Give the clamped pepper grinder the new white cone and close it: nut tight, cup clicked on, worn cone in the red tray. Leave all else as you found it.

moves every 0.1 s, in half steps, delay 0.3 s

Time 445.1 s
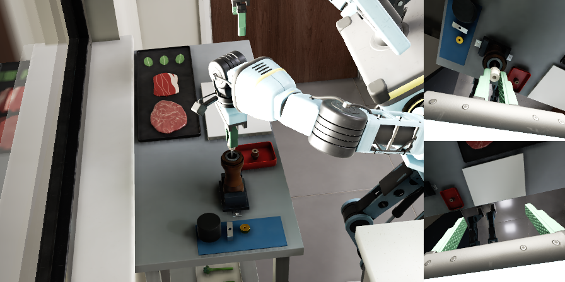C541 R500734648500600500490500600110e544704706 L492763552500600500472500596017e545708497

L500542500500476498500
L500532500500484498500
L500524500
hold
L500504500
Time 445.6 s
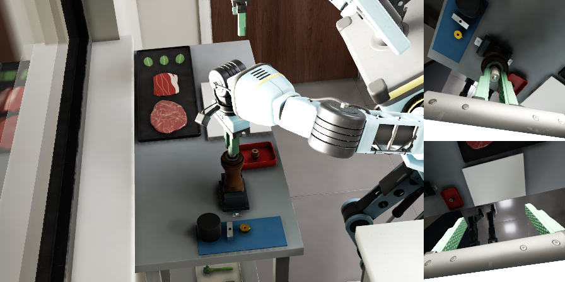C541 R500734648500600500490500600110e544704706 L492771552500600500454500589017e544710497

hold
hold
L500502500500500500513
hold
hold
hold
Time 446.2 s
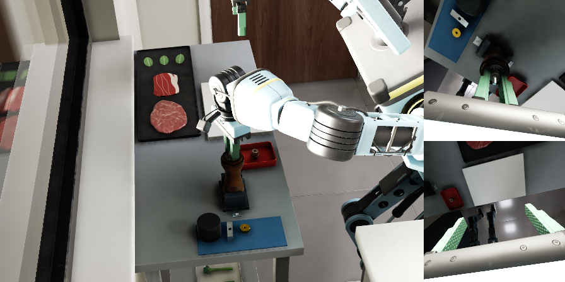C541 R501734648500600500490500600110e544704706 L492773552500600500453500588017e544710496

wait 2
L500462500
L499430494500502500533
L497436469500510502500e521476486
L495468438500518500500e523492468
L492496416500520500500e524508454
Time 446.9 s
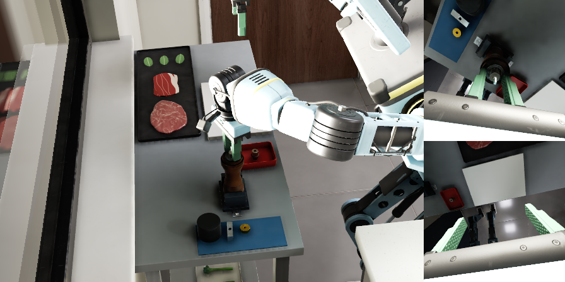C541 R500734648500600500490500600110e544704706 L492768552500600500453500588031e545708496

L490518412500520500500
L493538419500520500500
L493552427500522500500
L495566440500522500500
L496578452498520500500e506538473
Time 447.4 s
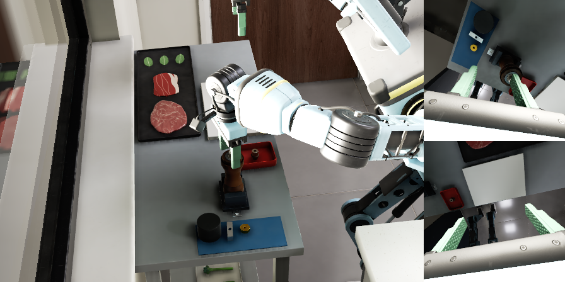C541 R500734648500600500490500600110e544704706 L490764533500600500468500595063e551711485

L497586467498520500500e504532480
L497588477500520502500
L499590485500520502500
L500586492500520500500
L498552498500512500500
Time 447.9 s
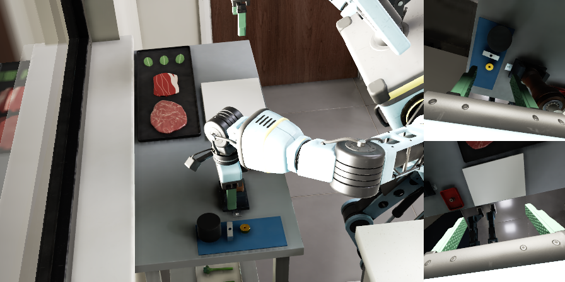C541 R500734648500600500490500600110e544704706 L489782521501600500486500599063e552719478

L500516500
hold
hold
L498518500
L498538500e496514501
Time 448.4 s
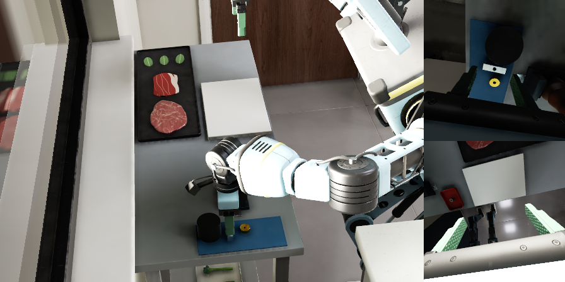C541 R500734648500600500490500600110e544704706 L489799518500600500499500600063e551727477

L500548500502502500500e493516503
L500542500
L500526500
hold
hold
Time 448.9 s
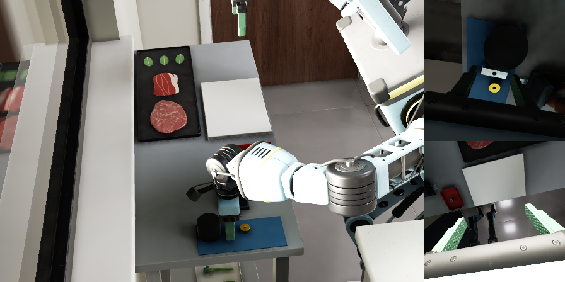C541 R500734648500600500490500600110e544704706 L489806518500600500499500600063e550731477

L500500500500500500460
L500500500500500500460
L500500500500500500460
L500500500500500500460
L500500500500500500490
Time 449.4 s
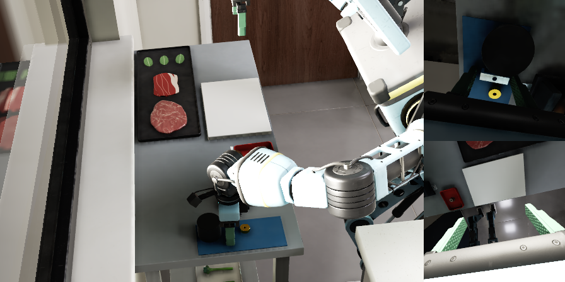C541 R500734648500600500490500600110e544704706 L489808518500600500500500600056e550731477

L500500500500500500490
L500500500500500500490
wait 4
L500484500
L500466500
L500438500500502500500
L500414500498504500500e510458502
L500402500498504500500
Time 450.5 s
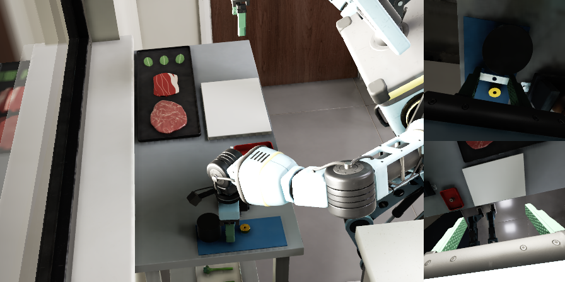C541 R500734648500600500490500600110e544704706 L489806518500600500500500600048e550731477

L500402500500504500500
L500404498500504498500
L500402500500504498500e508460510
L500404508500504500500e505458515
L501412523500504500500e499460522
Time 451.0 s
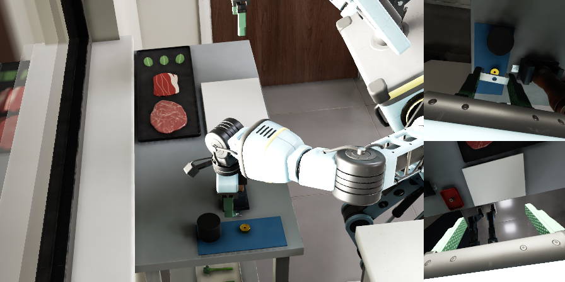C541 R500734648500600500490500600110e544704706 L489780518500600500503500600048e554720477

L505446552500504500500e487468532
L507478581498504500500
L508496596498504500500
L507500598500504500500
L509502598502504500500e472488551
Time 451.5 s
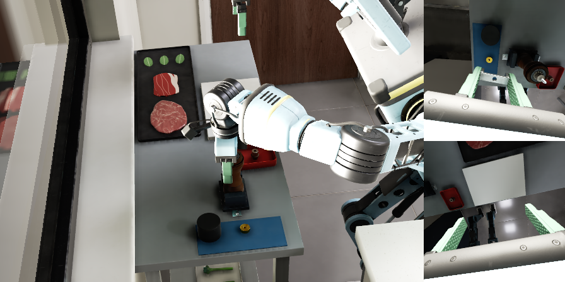C541 R501734648500600500490500600110e544704706 L490762529500600500507500600048e552711484

L509502592502504500500e474488552
L506506557e483496533
L500510518
L500510500
hold
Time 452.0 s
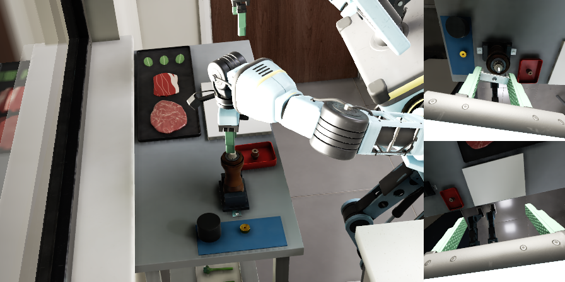C541 R500734648500600500490500600110e544704706 L492762552500600500510500599048e545708497

hold
L500500500
L500504498
L500516498
L500528498
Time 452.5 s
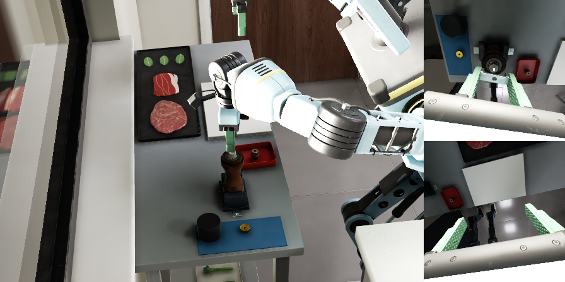C541 R501734648500600500490500600110e544704706 L492763553500600500510500599048e545709496

L500526500500490500500
L500516500500478500500
L500510500500474500500
L500508500500476500500
L500506500500486500500
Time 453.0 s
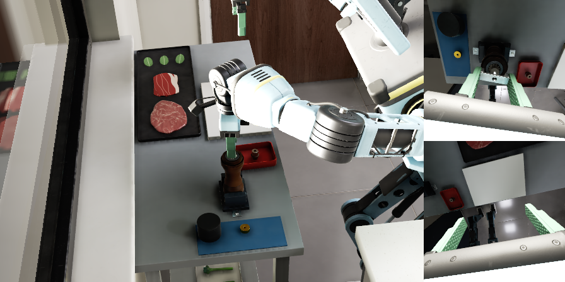C541 R500734648500600500490500600110e544704706 L492769552500600500502500600048e544711496

hold
hold
hold
L500512500e500498502
L500522500
L502516500
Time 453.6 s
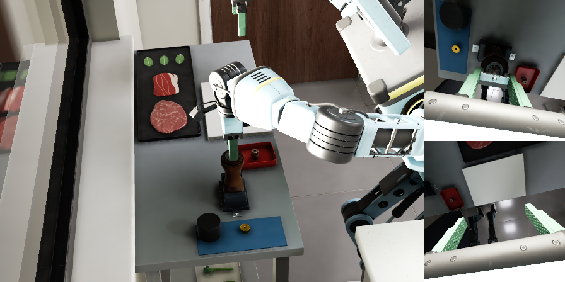C541 R500734648500600500490500600110e544704706 L492770552500600500491500600048e544711496

hold
hold
L500500500500500498513
hold
hold
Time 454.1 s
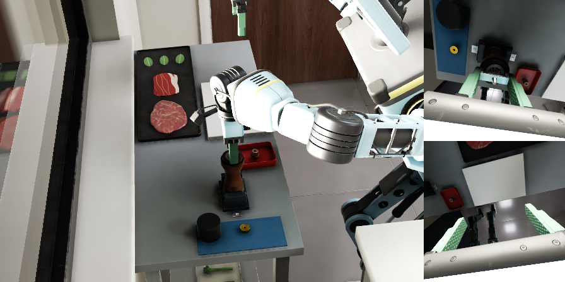C541 R500734648500600500490500600110e544704706 L492773552500600500491500600048e544711496

hold
hold
hold
L500464500
L501432494500498500479
L505436466500496500500
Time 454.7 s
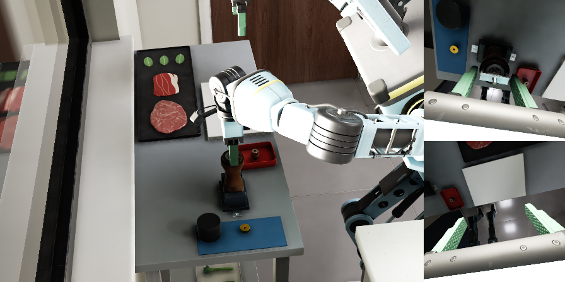C541 R500734648500600500490500600110e544704706 L492773552500600500491500600061e543712496

L512464433498494500500e534486458
L517488412500492500500e541496441
L518508408500492500500e545506436
L515532413500492500500
L512554425500494500500
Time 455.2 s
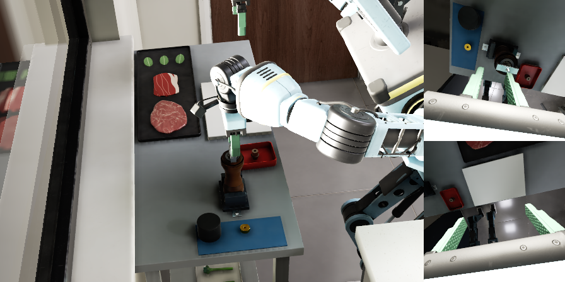C541 R500734648500600500490500600110e544704706 L494761540500600500487500599040e551707488

L510574445498494500500
L508588463498492500500
L504594480500492500500e500538482
L502598490500492500500e494534490
L501598496500492500500e488534497
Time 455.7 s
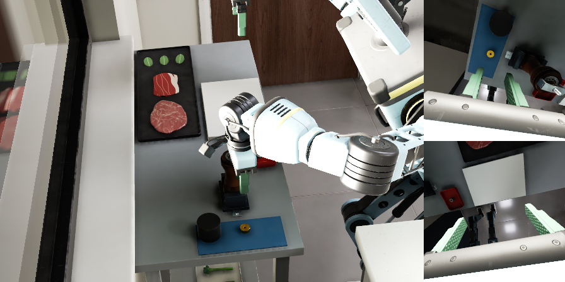C541 R501734648500600500490500600110e544704706 L498777522500600500480500598040e557716475

L502592498500492500500e488532499
L500556500e492522500
hold
hold
L500498500
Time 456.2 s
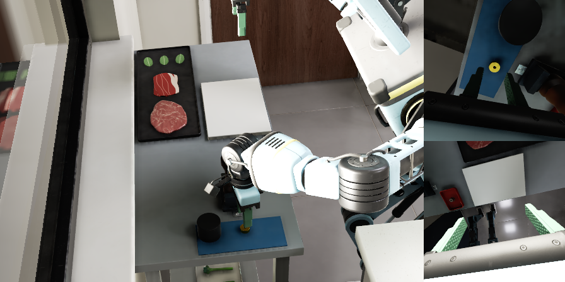C541 R500734648500600500490500600110e544704706 L498800521500600500474500597040e555725474

L502504500
L500516500
L500530500
L500536500
L502534500
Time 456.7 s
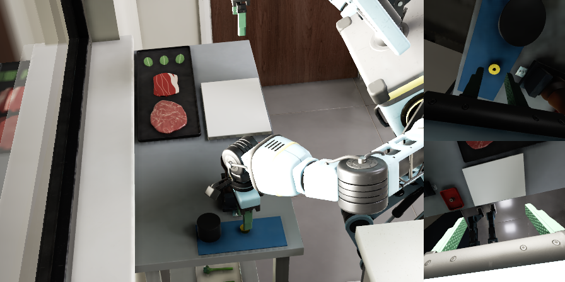C541 R500734648500600500490500600110e544704706 L498801521500600500474500597040e555725474

L502520500
L500508500
hold
L500500500500500500460
hold
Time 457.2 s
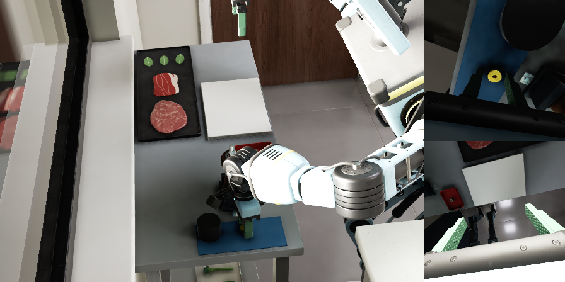C541 R500734648500600500490500600110e544704706 L498808521500600500474500597040e553729474

hold
hold
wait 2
L500484500
L500466500500498500500
L500444502500486500500e511472498
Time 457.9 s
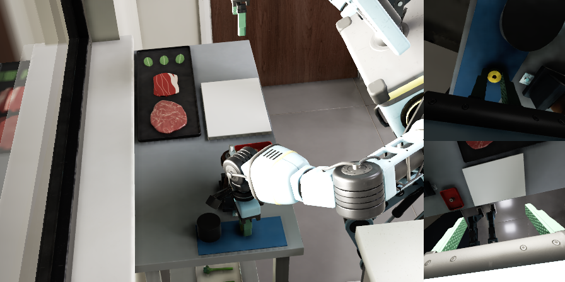C541 R500734648500600500490500600110e544704706 L498808521500600500474500597024e553729474

L500428502500472500500e512462501
L499418506500466500500e509462504
L498418510500464498500e508460508
L497420516500464498500
L495420521500466500500
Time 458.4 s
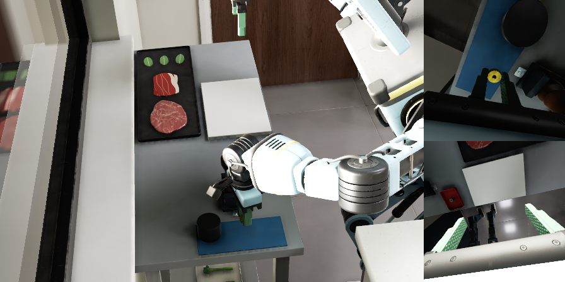C541 R500734648500600500490500600110e544704706 L498795521500600500461500592024e556721474

L494422527500466500500
L492426535500466500500
L492434547500466500500e485460540
L490444557500464500500e481458549
L486456566500464500500e476466556
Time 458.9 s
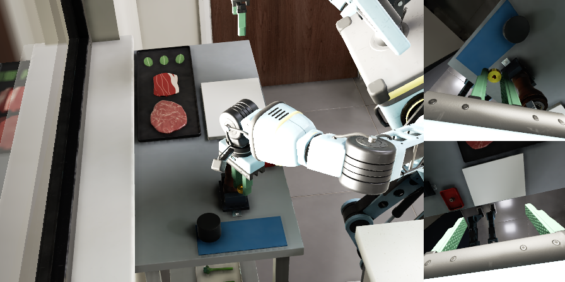C541 R500734648500600500490500600110e544704706 L497775526500600500435500576024e556713477

L484470572500466498500e473474560
L485484577500466498500
L486492575500468500500
L490504547500480502500
L497512516
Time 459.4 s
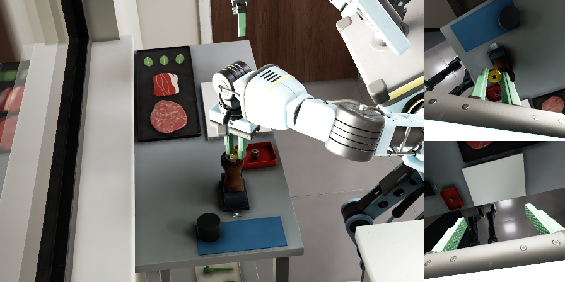C541 R500734648500600500490500600110e544704706 L493761544501600500412501548024e549703494

hold
L500504498
hold
L500500500
L500502500
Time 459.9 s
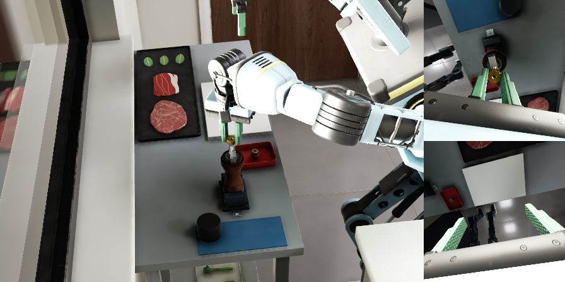C541 R500734648500600500490500600110e544704706 L492762552500600500407500536024e547703499

L500508500
L500516500500498498500
L500516500500484498500
L500512500500470500500
L500508500500464500500
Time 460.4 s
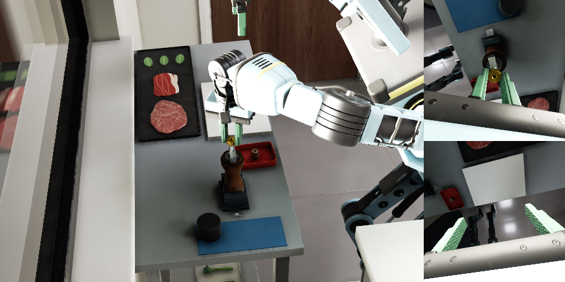C541 R501734648500600500490500600110e544704706 L492763552500600500407500537024e547703499

L500508500500466500500e497508497
L500506500500480500500e495512495
L500502500
hold
hold
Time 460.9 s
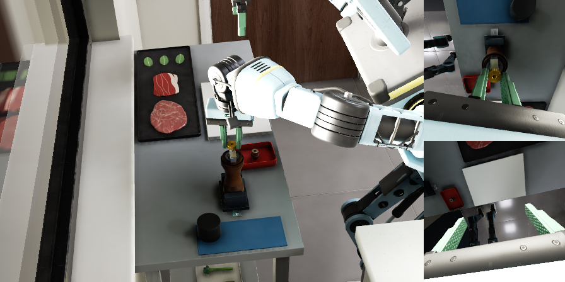C541 R501734648500600500490500600110e544704706 L492766552500600500401500513024e546704499

L500506500
L500512500500506500500
L500508500500546500500
L500504500500588500500
L500504500500608500500e493520492
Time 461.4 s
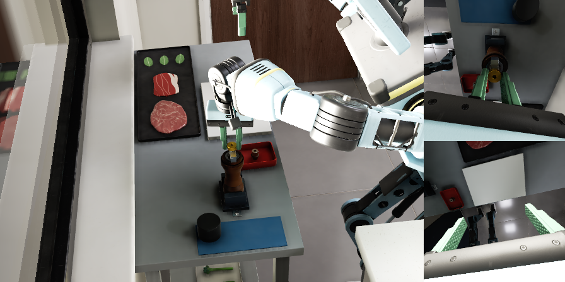C541 R500734648500600500490500600110e544704706 L492767552500600500401500512024e545706498

L500504500502612500500
L500504500502612500500e493520492
L500504500502612500500
L500504500502614502500e496520491
L500504500502614500500
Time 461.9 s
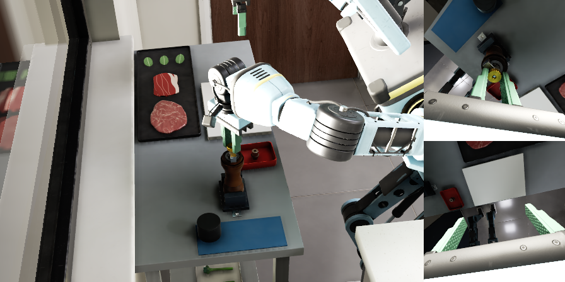C541 R501734648500600500490500600110e544704706 L492767552501600500442500581024e544710496

L500504500502612500500e495518495
L500504500502612500500
L500504500502612500500
L500504500502612500500e495516497
L500504500502614500500
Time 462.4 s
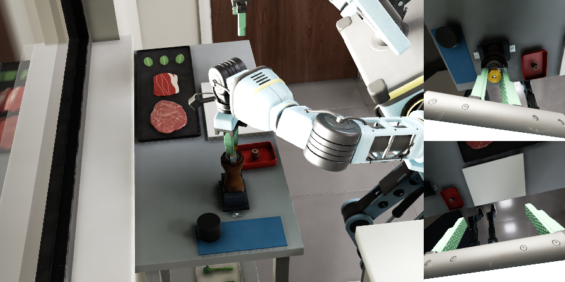C541 R501734648500600500490500600110e544704706 L492767552500600500541500591024e542715495

L500504500502614500500
L500504500500612500500e496514499
L500504500500612500500
L500504500500614500500
L500504500502614500500e496512499
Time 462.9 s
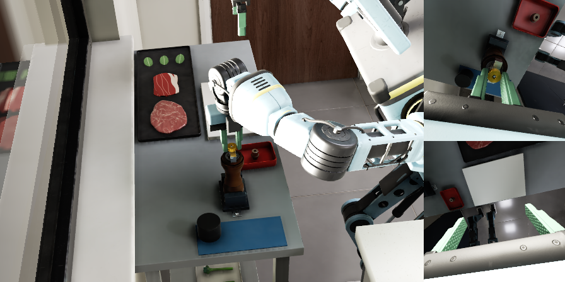C541 R501734648500600500490500600110e544704706 L492767552500600500600500510024e541720494

L500504500502612500500
L500504500502612502500
L500504500502612502500e498510498
L500504500502612500500
L500504500502612500500
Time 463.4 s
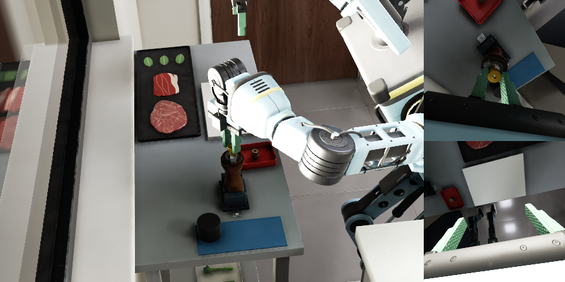C541 R501734648500600500490500600110e544704706 L492768552500600500549500413024e540724494

L500504500502606500510e498512498
L500504500502566500500
L500502500502524500500
hold
L502498500500492500500
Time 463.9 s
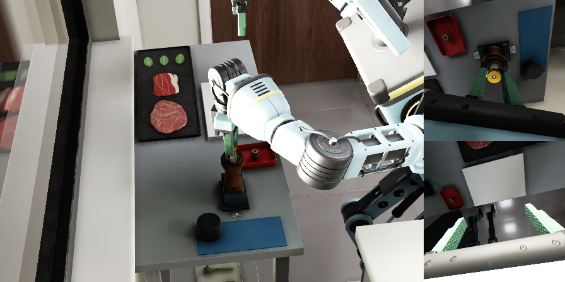C541 R500734648500600500490500600110e543705706 L492768552501600500462500407034e539726494

L500500500500454500500
L500500500500412500500
L500500500498392500500e502488502
L500498500498390500500
L500498502500388498500e504484501
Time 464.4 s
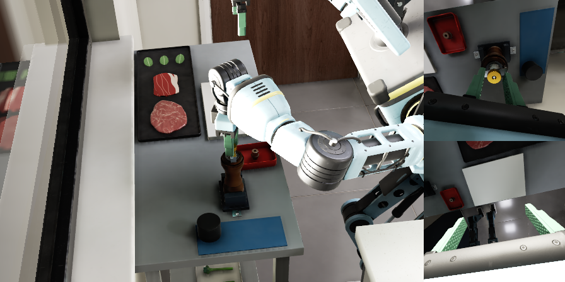C541 R500734648500600500490500600110e544704706 L492768552500600500483500401034e539726494

L500500500500388498500
L500500500498390500500
L500502500498390500500e503484503
L500500500500388500500
L500498500500388500500
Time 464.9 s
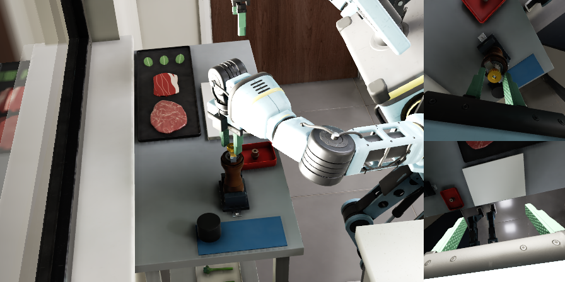C541 R500734648500600500490500600110e544704706 L492768552500600500583500444034e540723494

L500500500500390498500e504488501
L500500500500390498500
L500498500498388500500e505480503
L500500500498388500500
L500500500500388500500e505482503
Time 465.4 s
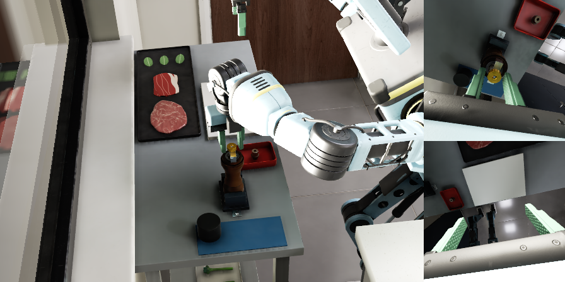C541 R500734648500600500490500600110e544704706 L492768552500600500594500534034e541720494

L500500500500390498500
L500498500500390498500e505484503
L500498500500388500500
L500500500500388500500e507478504
L500500500500390500500
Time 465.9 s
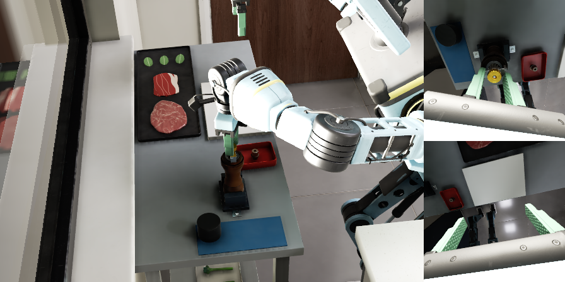C541 R500734648500600500490500600110e544704706 L492768552501600500507500600034e543714495

L500500500498390500500
L500500500498388498500e506480510
L500500500500388500500
L500498500500390500500e508476508
L500498500500390500500
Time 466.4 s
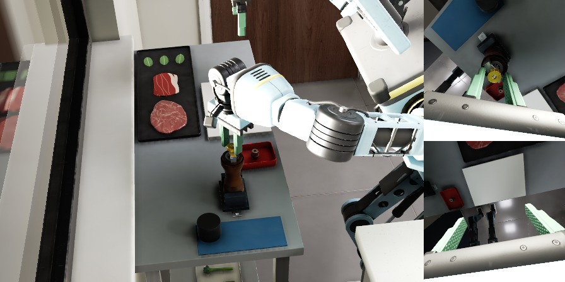C541 R500734648500600500490500600110e544704706 L492768552501600500417501556034e544709497

L500500500500396500500
L500502500500434500500e507484508
L500500500
hold
L500498500500500500466
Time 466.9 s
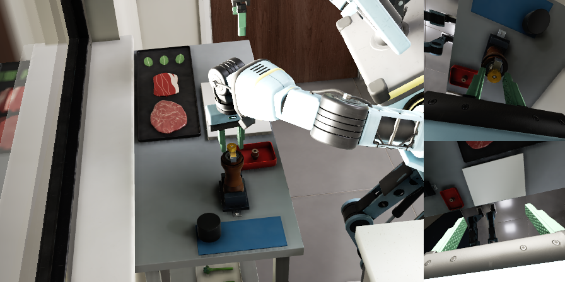C541 R500734648500600500490500600110e544704706 L492767552500600500404500472034e546705498

hold
L500500500
hold
hold
hold
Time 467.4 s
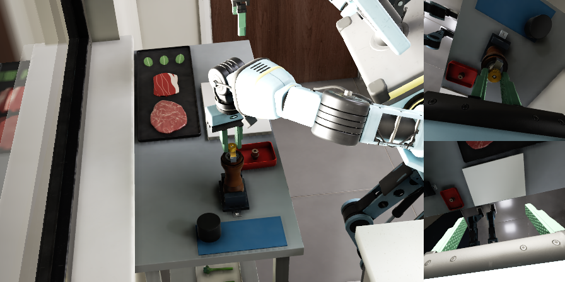C541 R500734648500600500490500600110e544704706 L492767552500600500405500468023e546703499

L500500500500548500500
L500500500500594500500
L500500500500610500500e492522490
L500500500502610500500
L500500500502610500500e493520492
L500500500502610500500
L500500500500612502500e495518493
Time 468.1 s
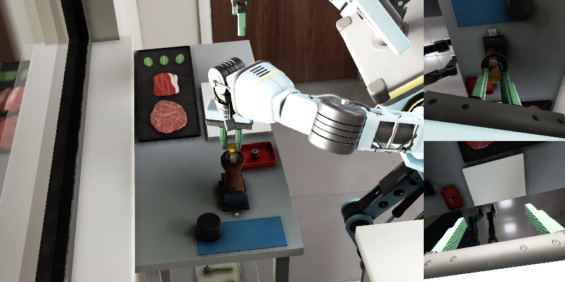C541 R500734648500600500490500600110e544704706 L492767552500600500406500533023e545707498

L500500500502612502500
L500500500502612500500e495518493
L500500500502610500500
L500500500502610500500e495516497
L500500500502612500500
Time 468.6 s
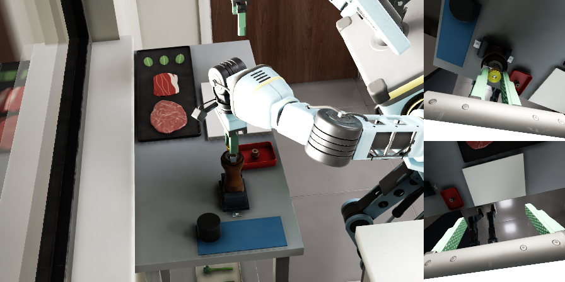C541 R500734648500600500490500600110e544704706 L492767552500600500481500598023e543713496

L500500500502612500500
L500500500502612500500e497516495
L500500500502610500500
L500500500502610500500e497514497
L500500500502612500500
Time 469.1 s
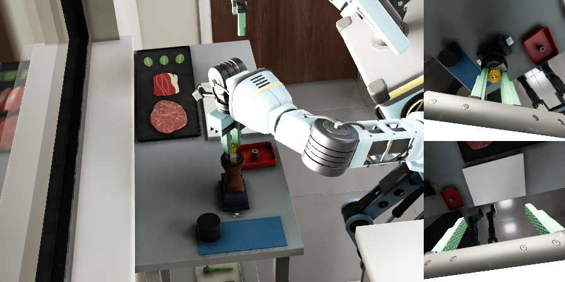C541 R500734648500600500490500600110e544704706 L492767552500600500575500566023e541718494

L500500500500612500500e498508500
L500500500500612502500
L500500500502612502500
L500500500502610500500e496510501
L500500500502610500500
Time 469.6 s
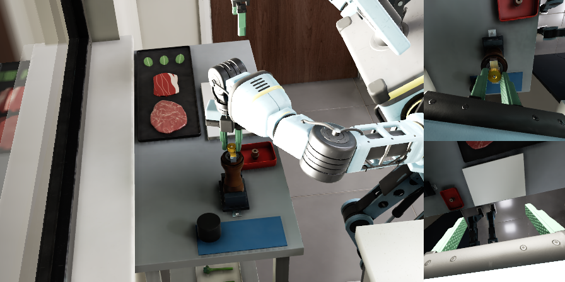C541 R500734648500600500490500600110e544704706 L492768552500600500591500458023e540722494

L500500500502612502500
L500500500502612502500e498510498
L500500500502612502500
L500500500502604500510
L500500500502564500500
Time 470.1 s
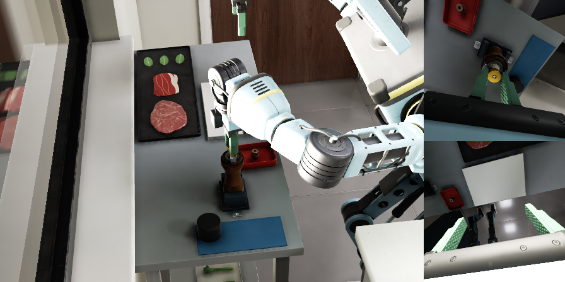C541 R500734648500600500490500600110e544704706 L492768552500600500509500400023e539725494

L500500500500522500500
L500500500500504500500
L500500500500492500500e502490500
L500500500500452500500
L500500500500412500500
